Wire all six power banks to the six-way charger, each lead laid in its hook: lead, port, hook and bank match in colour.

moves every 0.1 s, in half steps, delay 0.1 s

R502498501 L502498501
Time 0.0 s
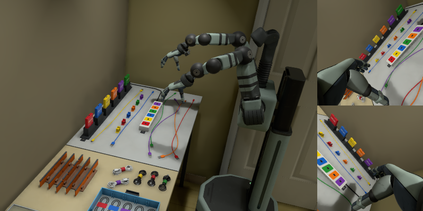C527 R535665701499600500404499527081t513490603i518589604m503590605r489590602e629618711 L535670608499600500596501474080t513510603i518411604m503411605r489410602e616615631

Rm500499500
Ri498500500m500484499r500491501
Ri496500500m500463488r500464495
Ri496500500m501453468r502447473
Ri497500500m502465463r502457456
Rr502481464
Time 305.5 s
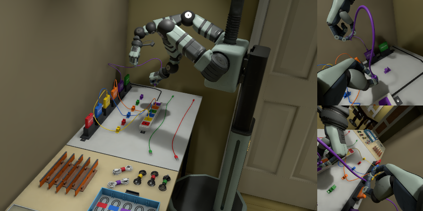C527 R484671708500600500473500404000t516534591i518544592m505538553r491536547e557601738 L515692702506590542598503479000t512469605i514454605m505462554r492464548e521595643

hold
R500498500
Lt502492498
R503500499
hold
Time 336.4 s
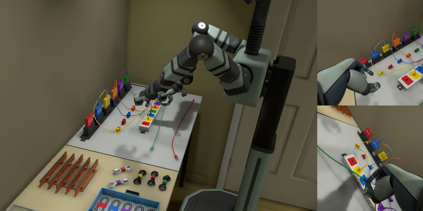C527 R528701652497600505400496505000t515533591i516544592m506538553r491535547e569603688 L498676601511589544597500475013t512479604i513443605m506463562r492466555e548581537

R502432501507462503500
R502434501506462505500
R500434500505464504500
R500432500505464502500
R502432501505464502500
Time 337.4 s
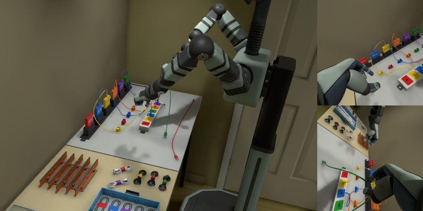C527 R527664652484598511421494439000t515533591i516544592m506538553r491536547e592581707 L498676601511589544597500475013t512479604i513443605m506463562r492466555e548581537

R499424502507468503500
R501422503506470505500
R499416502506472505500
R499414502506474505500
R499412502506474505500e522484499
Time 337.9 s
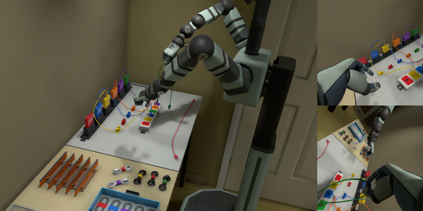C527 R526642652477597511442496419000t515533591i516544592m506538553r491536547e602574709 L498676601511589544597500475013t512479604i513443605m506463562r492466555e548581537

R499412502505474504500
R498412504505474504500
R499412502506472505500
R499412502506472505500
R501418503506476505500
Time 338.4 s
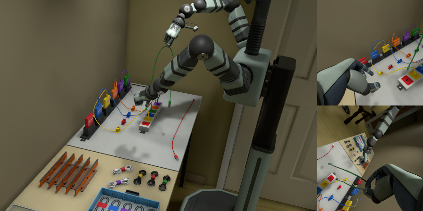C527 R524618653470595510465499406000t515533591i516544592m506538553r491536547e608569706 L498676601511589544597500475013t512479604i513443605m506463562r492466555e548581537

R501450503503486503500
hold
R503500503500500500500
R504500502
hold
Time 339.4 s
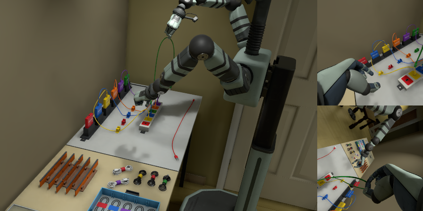C527 R524609653467594509473500404000t515533591i516544592m506538553r491536547e609567703 L498676601511589544597500475013t512479604i513443605m506463562r492466555e548581537

hold
hold
hold
hold
hold
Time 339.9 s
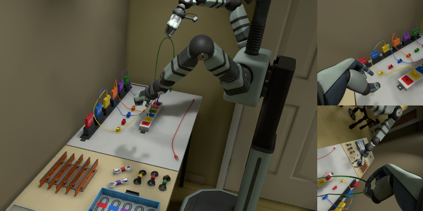C527 R524609653467594509473500404000t515533591i516544592m506538553r491536547e609567703 L498676601511589544597500475013t512479604i513443605m506463562r492466555e548581537

hold
hold
B506495496
B517486488
B529476480
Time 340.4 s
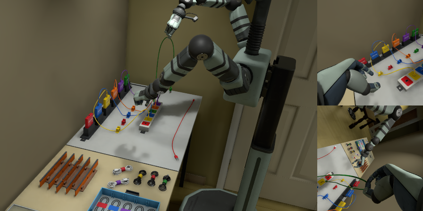C527 R524608654467594510473501404000t515533591i516544592m506538553r491536547e609567704 L497675603511589544596501474013t512479604i513443605m506463562r492466555e547581538

B537469474
B542464470
B544463469
B542465471
B536470475
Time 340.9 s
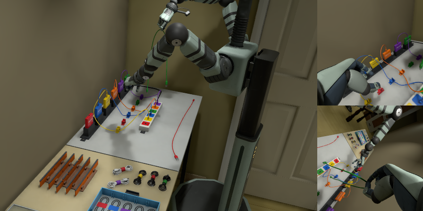C527 R516609694469594512462500407000t515533591i516544592m506538553r491536547e607567730 L484676645516589542593500464013t512479604i513443605m506463562r492466555e528581571

B527477480
B517486488
hold
R504498495
B494504504
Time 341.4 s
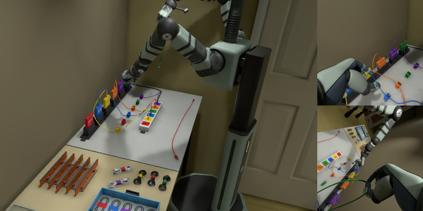C527 R515608707469594514459500409000t515533591i516544592m506538553r491536547e607566744 L481675660518589542591501460013t512479604i513443605m506463562r492466555e520581589

B493504504
hold
L502498501
R502500505
hold
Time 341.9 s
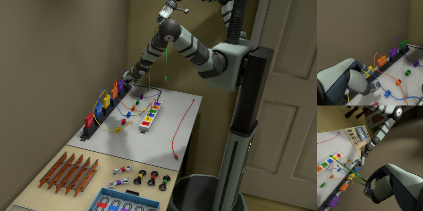C527 R515609704469594514459500409000t515533591i516544592m506538553r491536547e607567742 L482676657518589542592500460013t512479604i513443605m506463562r492466555e521581587

hold
hold
hold
hold
hold
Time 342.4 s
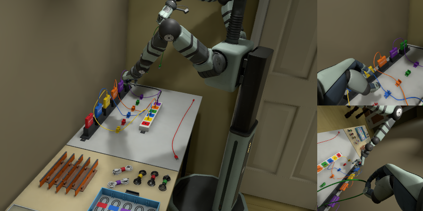C527 R515609705469594514459500409000t515533591i516544592m506538553r491536547e607567742 L482676658518589542592500460013t512479604i513443605m506463562r492466555e521581587

hold
hold
hold
hold
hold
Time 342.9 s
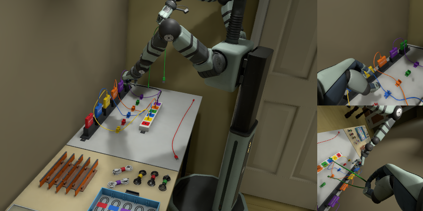C527 R515609705469594514459500409000t515533591i516544592m506538553r491536547e607567742 L482676658518589542592500460013t512479604i513443605m506463562r492466555e521581587

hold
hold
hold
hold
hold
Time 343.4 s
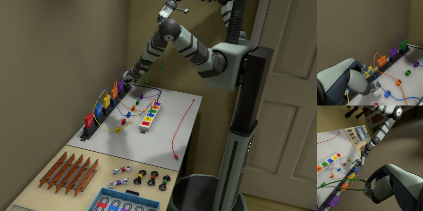C527 R515609705469594514459500409000t515533591i516544592m506538553r491536547e607567742 L482676658518589542592500460013t512479604i513443605m506463562r492466555e521581587

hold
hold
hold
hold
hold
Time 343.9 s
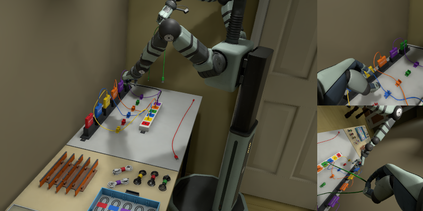C527 R515609705469594514459500409000t515533591i516544592m506538553r491536547e607567742 L482676658518589542592500460013t512479604i513443605m506463562r492466555e521581587

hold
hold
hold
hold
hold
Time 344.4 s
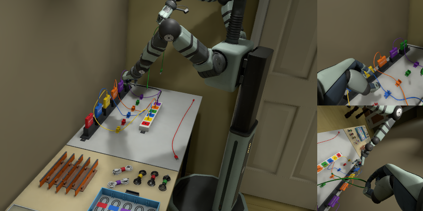C527 R515609705469594514459500409000t515533591i516544592m506538553r491536547e607567742 L482676658518589542592500460013t512479604i513443605m506463562r492466555e521581587

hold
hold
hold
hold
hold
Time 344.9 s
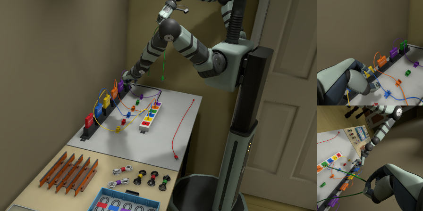C527 R515609705469594514459500409000t515533591i516544592m506538553r491536547e607567742 L482676658518589542592500460013t512479604i513443605m506463562r492466555e521581587

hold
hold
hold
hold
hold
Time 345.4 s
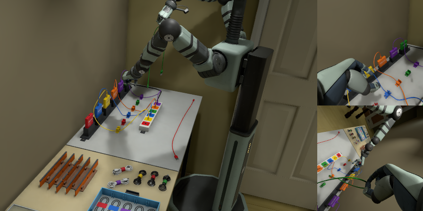C527 R515609705469594514459500409000t515533591i516544592m506538553r491536547e607567742 L482676658518589542592500460013t512479604i513443605m506463562r492466555e521581587

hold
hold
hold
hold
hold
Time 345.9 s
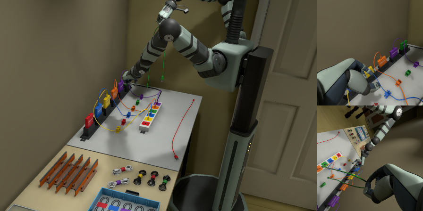C527 R515609705469594514459500409000t515533591i516544592m506538553r491536547e607567742 L482676658518589542592500460013t512479604i513443605m506463562r492466555e521581587

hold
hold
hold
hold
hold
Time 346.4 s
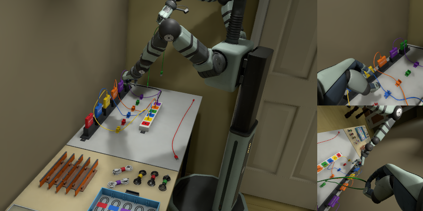C527 R515609705469594514459500409000t515533591i516544592m506538553r491536547e607567742 L482676658518589542592500460013t512479604i513443605m506463562r492466555e521581587

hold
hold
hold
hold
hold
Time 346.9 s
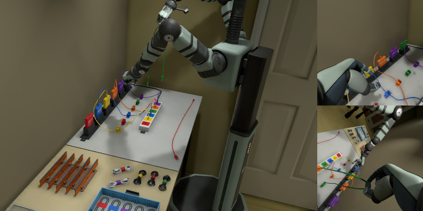C527 R515609705469594514459500409000t515533591i516544592m506538553r491536547e607567742 L482676658518589542592500460013t512479604i513443605m506463562r492466555e521581587

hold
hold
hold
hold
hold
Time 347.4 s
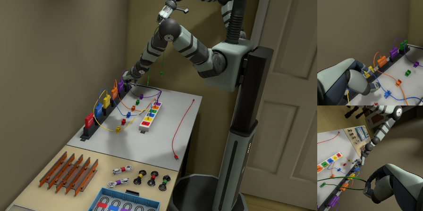C527 R515609705469594514459500409000t515533591i516544592m506538553r491536547e607567742 L482676658518589542592500460013t512479604i513443605m506463562r492466555e521581587

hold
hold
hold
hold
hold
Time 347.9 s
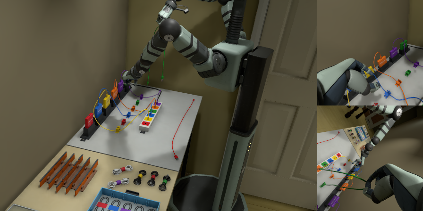C527 R515609705469594514459500409000t515533591i516544592m506538553r491536547e607567742 L482676658518589542592500460013t512479604i513443605m506463562r492466555e521581587

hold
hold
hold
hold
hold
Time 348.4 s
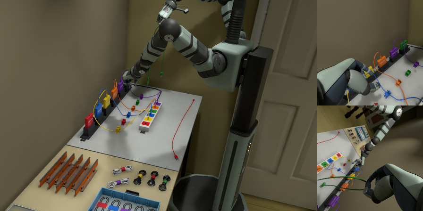C527 R515609705469594514459500409000t515533591i516544592m506538553r491536547e607567742 L482676658518589542592500460013t512479604i513443605m506463562r492466555e521581587

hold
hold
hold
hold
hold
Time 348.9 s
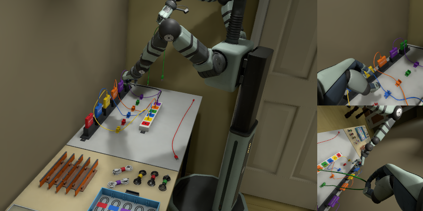C527 R515609705469594514459500409000t515533591i516544592m506538553r491536547e607567742 L482676658518589542592500460013t512479604i513443605m506463562r492466555e521581587

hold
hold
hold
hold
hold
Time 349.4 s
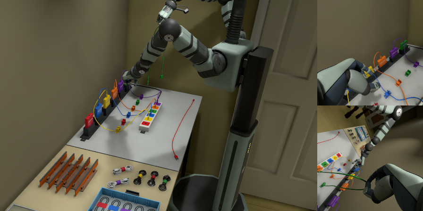C527 R515609705469594514459500409000t515533591i516544592m506538553r491536547e607567742 L482676658518589542592500460013t512479604i513443605m506463562r492466555e521581587

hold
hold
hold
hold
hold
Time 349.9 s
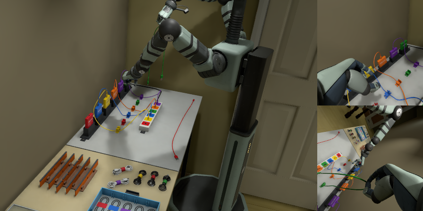C527 R515609705469594514459500409000t515533591i516544592m506538553r491536547e607567742 L482676658518589542592500460013t512479604i513443605m506463562r492466555e521581587

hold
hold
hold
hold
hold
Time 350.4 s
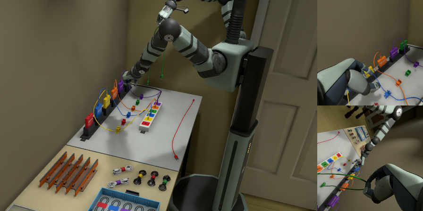C527 R515609705469594514459500409000t515533591i516544592m506538553r491536547e607567742 L482676658518589542592500460013t512479604i513443605m506463562r492466555e521581587

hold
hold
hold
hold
Re501494492
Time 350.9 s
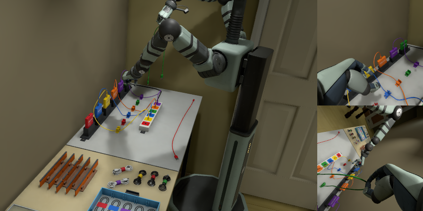C527 R515609705469594514459500409000t515533591i516544592m506538553r491536547e607567742 L482676658518589542592500460013t512479604i513443605m506463562r492466555e521581587

Re507484479
Re509480471
Re507482470
Re505484469
Re502484466
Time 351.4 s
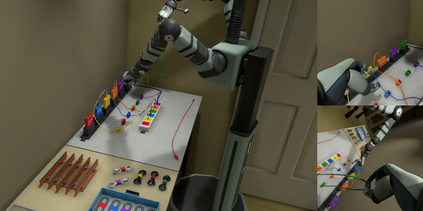C527 R515609705469594514459500409000t515533591i516544592m506538553r491536547e609563737 L482676658518589542592500460013t512479604i513443605m506463562r492466555e521581587

R504500502e500484465
Re497488468
hold
hold
hold
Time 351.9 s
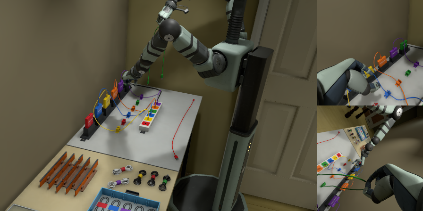C527 R515609705469594514459500409000t515533591i516544592m506538553r491536547e610559728 L482676658518589542592500460013t512479604i513443605m506463562r492466555e521581587

hold
hold
B503501496
B508502490
B510502488
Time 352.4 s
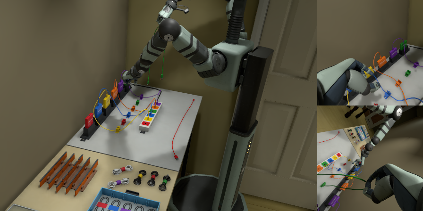C527 R515609705468594514459500409000t515533591i516544592m506538553r491536547e610559729 L481675659518589542591501460013t512479604i513443605m506463562r492466555e520581588

hold
hold
hold
hold
hold
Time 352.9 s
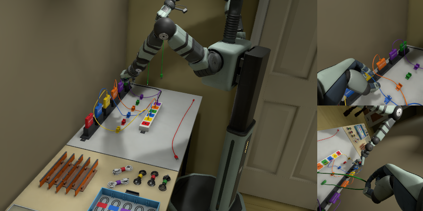C527 R514609708469594515457500410000t515533591i516544592m506538553r491536547e609559730 L479676662519589541591500458013t512479604i513443605m506463562r492466555e517581590

hold
hold
hold
hold
hold
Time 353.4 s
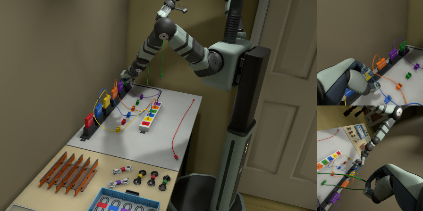C527 R513609708469594515457500410000t515533591i516544592m506538553r491536547e609559730 L479676662519589541591500458013t512479604i513443605m506463562r492466555e517581591

hold
hold
R501500503
R498502504
R489502504500496500500
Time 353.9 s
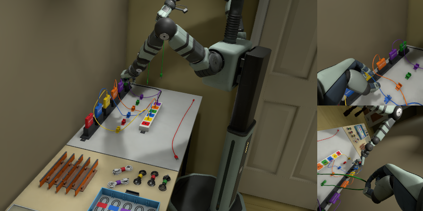C527 R513609708469594515457500410000t515533591i516544592m506538553r491536547e609559730 L479676662519589541591500458013t512479604i513443605m506463562r492466555e517581590

R480500506500494500500 L504500506
R475502506500492500500 L502508529500496500500
R473504507500492500500 L498516554500490500500
R471502511499494502500 L499522572500486500500
R474502510499494502500 L501524581497486501500
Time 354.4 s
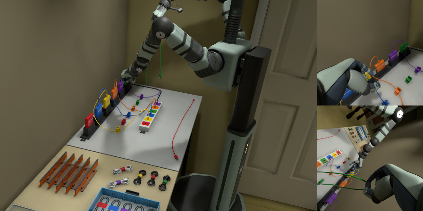C527 R506610710468594513463500407000t515533591i516544592m506538553r491536547e602562731 L478678670517589542593500462013t512479604i513443605m506463562r492466555e514582597

R476502509500492500500 L502524584499486502500
R477500507500492500500 L503522580500488500500
R473500506500494500500 L504518565500490500500
R474502504502494501500 L506514551500492500500
R474502504501492503500 L507508538
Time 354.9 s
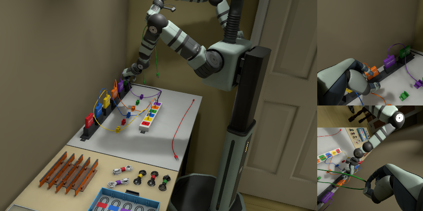C527 R498611712468594511469500405000t515533591i516544592m506538553r491536547e592567732 L478685691512589543596500473013t512479604i513443605m506463562r492466555e509585622

R476502505499492502500 L507506527
R488500503 L509504524
L508504521
R504498500 L508500512
hold
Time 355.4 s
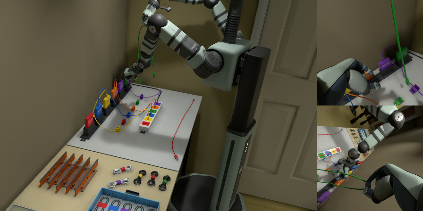C527 R494611713467594509473500404000t515533591i516544592m506538553r491536547e586572733 L480687699512589544597500474013t512479604i513443605m506463562r492466555e509587631

L503498499
hold
hold
hold
hold
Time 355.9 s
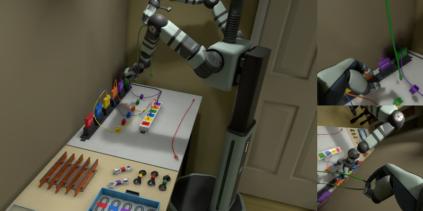C527 R494611713467594509473500404000t515533591i516544592m506538553r491536547e586572733 L480687699512589544597500474013t512479604i513443605m506463562r492466555e509587632

L501498498
hold
hold
hold
hold
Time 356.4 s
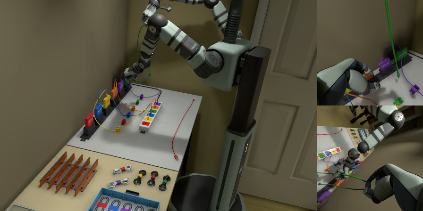C527 R494611713467594509473500404000t515533591i516544592m506538553r491536547e586572733 L480687699512589544597500474013t512479604i513443605m506463562r492466555e509587632

hold
hold
hold
hold
hold
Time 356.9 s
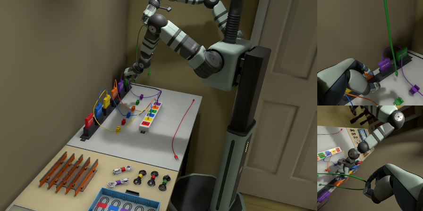C527 R494611713467594509473500404000t515533591i516544592m506538553r491536547e586572733 L480687699512589544597500474013t512479604i513443605m506463562r492466555e509587631

hold
hold
hold
hold
hold
